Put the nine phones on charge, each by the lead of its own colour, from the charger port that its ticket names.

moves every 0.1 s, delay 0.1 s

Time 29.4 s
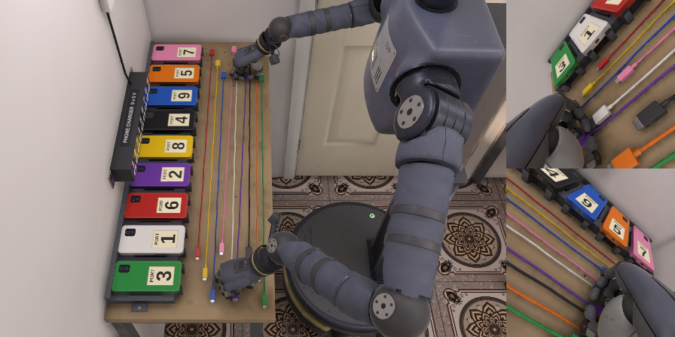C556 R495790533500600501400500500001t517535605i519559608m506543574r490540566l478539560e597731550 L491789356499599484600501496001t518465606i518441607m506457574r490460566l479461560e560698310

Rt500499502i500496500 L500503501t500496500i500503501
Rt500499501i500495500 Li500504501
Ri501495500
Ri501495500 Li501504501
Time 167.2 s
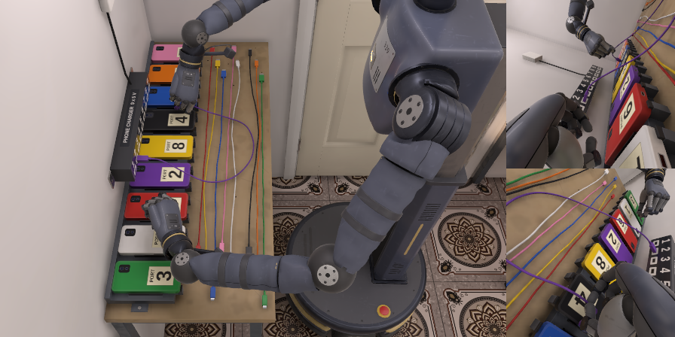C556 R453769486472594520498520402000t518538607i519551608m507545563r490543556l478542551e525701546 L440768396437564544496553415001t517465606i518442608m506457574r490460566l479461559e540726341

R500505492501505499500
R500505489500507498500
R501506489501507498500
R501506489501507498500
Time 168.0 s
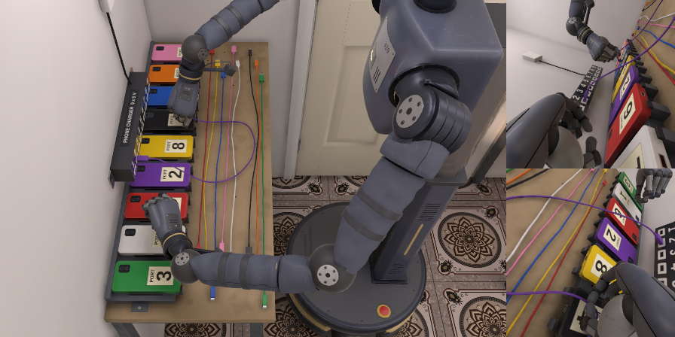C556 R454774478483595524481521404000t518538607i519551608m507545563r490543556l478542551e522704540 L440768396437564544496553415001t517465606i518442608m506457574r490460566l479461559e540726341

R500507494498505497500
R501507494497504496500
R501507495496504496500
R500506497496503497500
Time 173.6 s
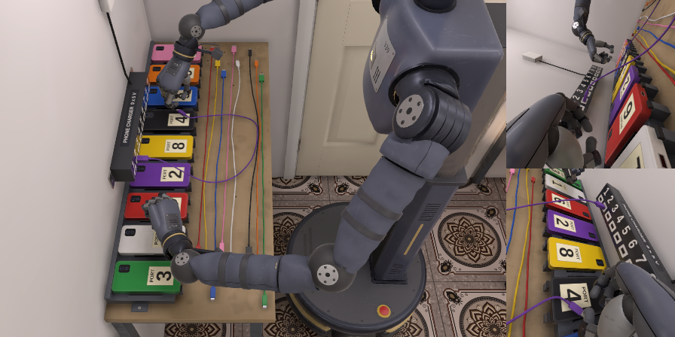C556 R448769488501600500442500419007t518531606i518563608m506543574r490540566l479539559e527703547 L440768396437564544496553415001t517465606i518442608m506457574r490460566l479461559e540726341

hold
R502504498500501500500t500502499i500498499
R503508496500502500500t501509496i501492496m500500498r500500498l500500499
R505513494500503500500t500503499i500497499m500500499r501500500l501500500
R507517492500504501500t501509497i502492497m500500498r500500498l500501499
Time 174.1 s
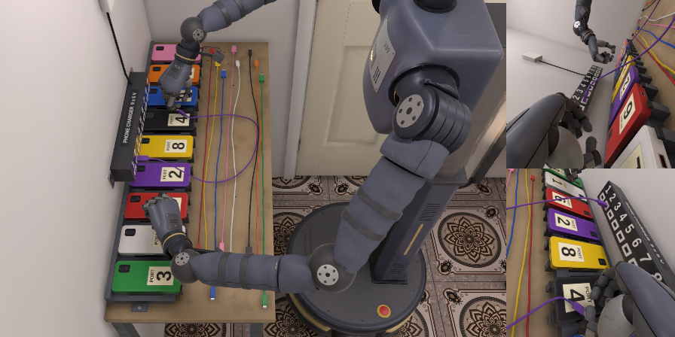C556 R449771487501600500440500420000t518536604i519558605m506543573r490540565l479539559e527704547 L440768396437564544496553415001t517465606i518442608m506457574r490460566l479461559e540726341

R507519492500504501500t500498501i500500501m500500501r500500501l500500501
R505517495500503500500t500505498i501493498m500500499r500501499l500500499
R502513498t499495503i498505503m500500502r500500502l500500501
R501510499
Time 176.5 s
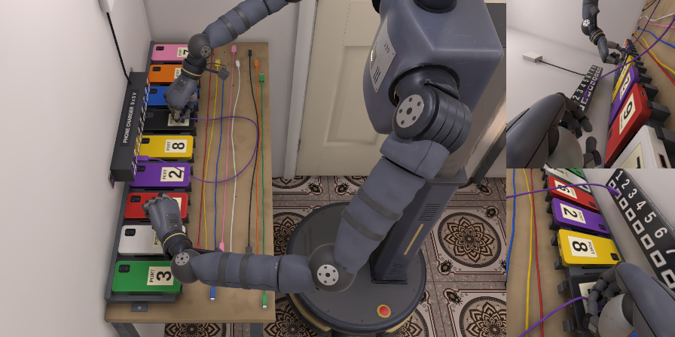C556 R451781484500600500436500423000t517543605i520551607m507544568r490540560l479539555e529709545 L440768396437564544496553415001t517465606i518442608m506457574r490460566l479461559e540726341

R500488500t503513492i503487492m500500497r500501497l500501498
R500489499t502509495i502491495m500500497l500501498
R500492499t502508495m500500497l500501498
R500496500m500501498r499501499
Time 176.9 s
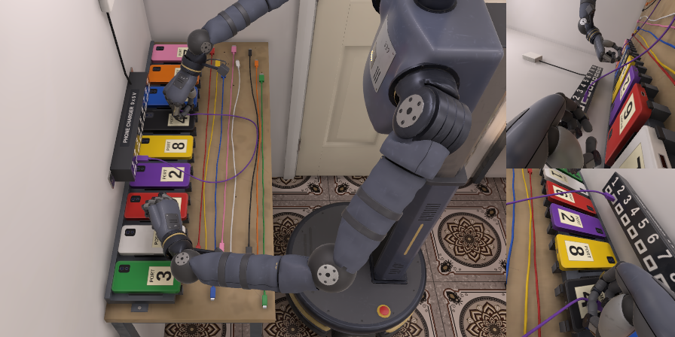C556 R451777484500600500436500423000t517543606i519552608m507544564r490541557l479540552e529707546 L440768396437564544496553415001t517465606i518442608m506457574r490460566l479461559e540726341

Rt502509495l500501499
Rm500501500r500501499
Rt502510494r500502499
Ri502489493
R500502500t503511494
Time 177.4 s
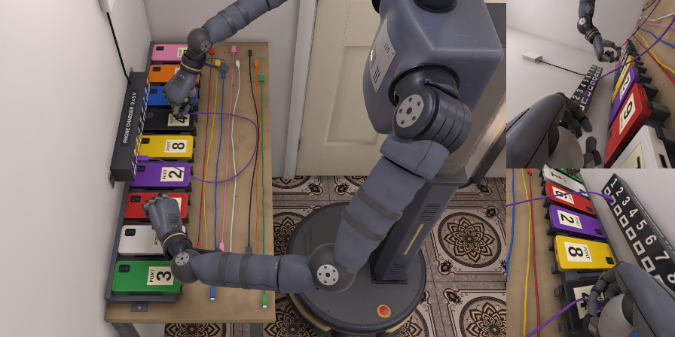C556 R451776484500600500436500423000t517543606i519552608m507545563r490542556l478542551e529707546 L440768396437564544496553415001t517465606i518442608m506457574r490460566l479461559e540726341

R500505500t503511493
R500507500t502512493i502488492
R499508500501500500500t502512492
R499508499t502513492i502487491
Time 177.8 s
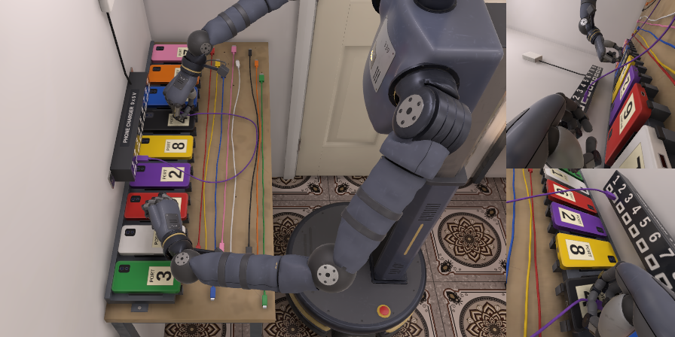C556 R451779484500600500436500423000t517543606i520552608m507545563r490543556l478542551e529708546 L440768396437564544496553415001t517465606i518442608m506457574r490460566l479461559e540726341

R500506499
R500504500t503514491
R500503501t503513491
Rt502508494i502492493m500500502r500499502l500499501
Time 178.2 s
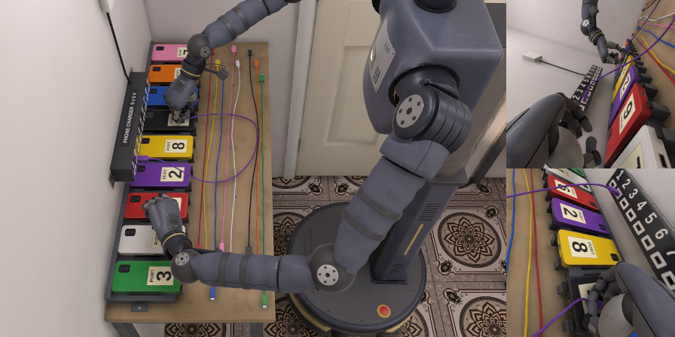C556 R451781484500600501436501423000t517543606i520552608m507545563r490543556l478542551e529709544 L440768396437564544496553415001t517465606i518442608m506457574r490460566l479461559e540726341

Rt501499499i500501498m500499506r500499504l501499503
Rt501492501i499508500m499499509r500497507l501498507
Rt501491502i499509501m499499505r500498507l500499504
Rt500492502i498508502m500500502r500499505
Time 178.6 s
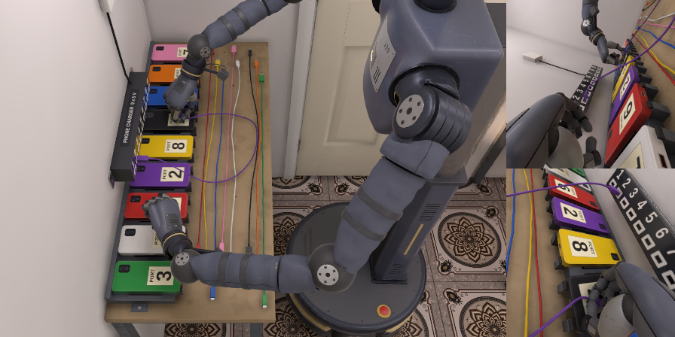C556 R451781484500600501436501423000t518539605i519556606m506544570r490540562l479540556e529709544 L440768396437564544496553415001t517465606i518442608m506457574r490460566l479461559e540726341

Ri499506502m500500502l500500502
Ri499505501r500500502
Ri499504501m500500502
Rm500500502l501500501
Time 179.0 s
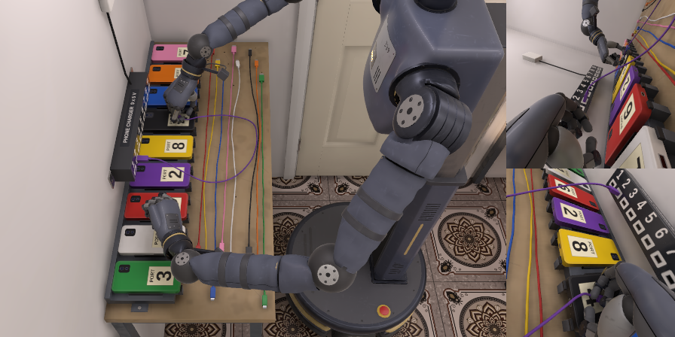C556 R451781484500600501436500423004t517534606i518561607m506543572r490540566l478539558e529709544 L440768396437564544496553415001t517465606i518442608m506457574r490460566l479461559e540726341

Rt500503499i500498500m500500501r500500499
Rt501508496i501493497m500500498r500500497l500500499
Rt501512494i502488495m500500497l500500497
Rt501510495i502490495m500500497r500500497
Rt499493503i499505503m500500502r500500502l500500502
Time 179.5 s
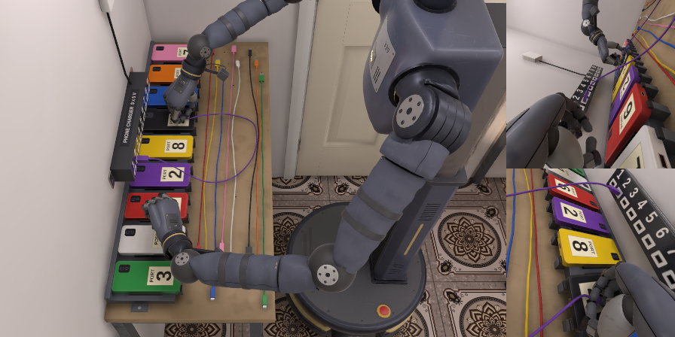C556 R451782484500600501436501423000t518541603i519555605m506543571r490540564l479539557e529709544 L440768396437564544496553415001t517465606i518442608m506457574r490460566l479461559e540726341

Rm500500502r500500502l500500502
Rt500493504m500500502r500500502
Rt500497502i499504502m500500502r500501501l500500501
Ri499503502
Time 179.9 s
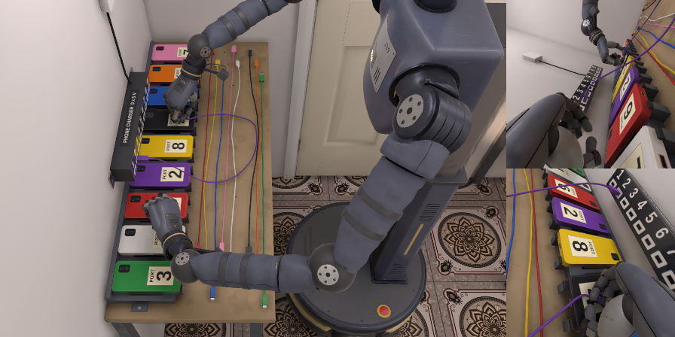C556 R451781484500600501436501423001t517535606i519558607m506543573r490540565l478539558e529709544 L440768396437564544496553415001t517465606i518442608m506457574r490460566l479461559e540726341

Rr500500501
hold
Rt500499500i499502501
R500501500
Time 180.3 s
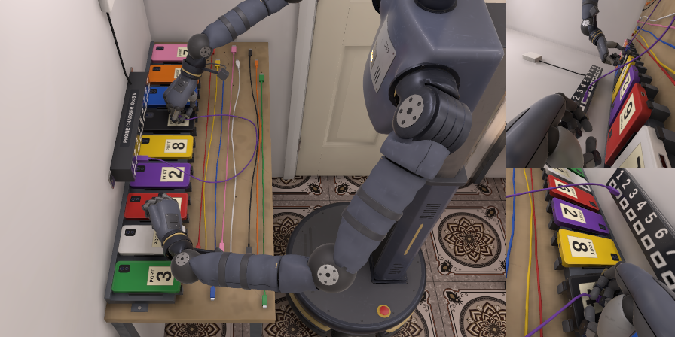C556 R451781484500600501436500423003t517534606i518560608m506543574r490540566l478539559e529709544 L440768396437564544496553415001t517465606i518442608m506457574r490460566l479461559e540726341

R500500500i499502501
R500498500
R500495500
R500494500i500501501
R500495500i500499500
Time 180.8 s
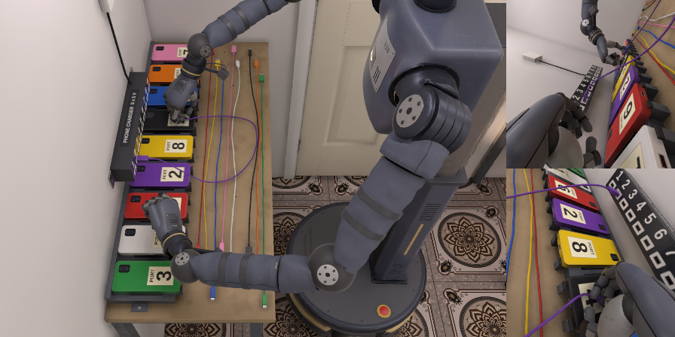C556 R451780484500600501436501423004t517534606i518562609m506543574r490540566l478539559e529709545 L440768396437564544496553415001t517465606i518442608m506457574r490460566l479461559e540726341

R500496500i500499499
hold
Ri500499499
hold
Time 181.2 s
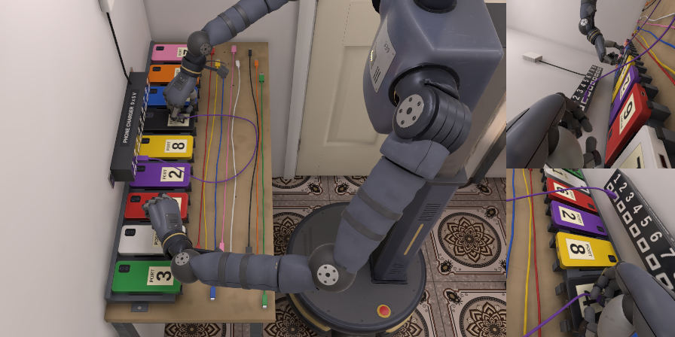C556 R451779484500600501436501423004t517533606i518561608m506543574r490540566l478539559e529708545 L440768396437564544496553415001t517465606i518442608m506457574r490460566l479461559e540726341

hold
R501498499500499500500t500504500i501495500
R502496497500498500500
R505497493500494500500t500504500i500495500
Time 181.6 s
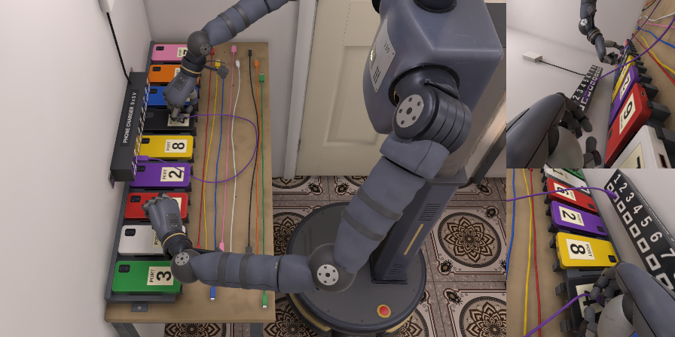C556 R451778484500600501436501423002t517534606i518559608m506543574r490540566l478539559e529708545 L440768396437564544496553415001t517465606i518442608m506457574r490460566l479461559e540726341

R508498489500489500500i500495500
R510499487499486500500i500495500
R511500487499486500500t500502500i501495499e496499496
R512501486500486500500t500503500i501495499
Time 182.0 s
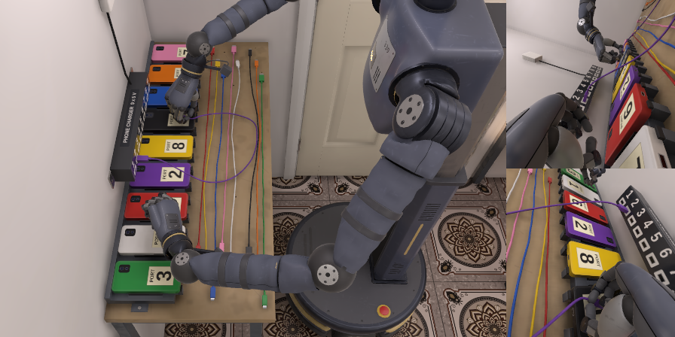C556 R454777480500600500448500414000t518538606i519553608m506543574r490540566l478539559e528708544 L440768396437564544496553415001t517465606i518442608m506457574r490460566l479461559e540726341

R511500486500485500500t500504500
R511501486500485499500t500505500i500496499
R511500487500486499500t500505499i500497498
R509500489500489500500t500506499
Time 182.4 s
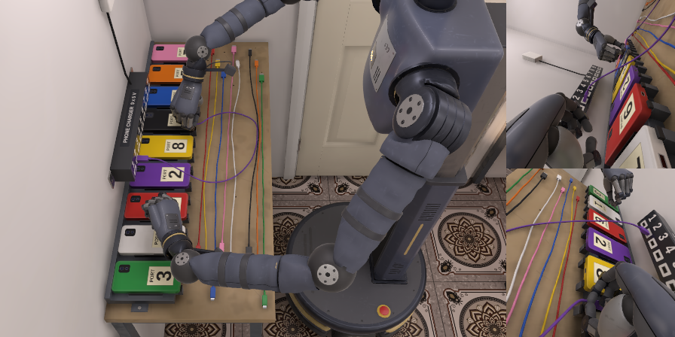C556 R459778474500600500469500405000t517540608i519550609m506543574r490540566l478539559e526709541 L440768396437564544496553415001t517465606i518442608m506457574r490460566l479461559e540726341

R506500492500492500500t501506499
R504500496t501502498i501498498
R501500499500498500500t501503497i501495497m500500498r500500498l501500499
Rm500500497r500500497l501500498
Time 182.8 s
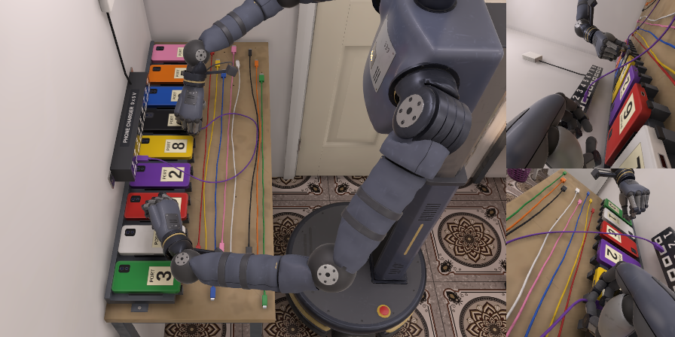C556 R462778470500600500481500402000t517542608i519552609m506543574r490540566l478539559e525709539 L440768396437564544496553415001t517465606i518442608m506457574r490460566l479461559e540726341

Rm500500497r500500497l501500497
Rm500500497r500500497
Rm500500497r500501498l500501498
R499502500
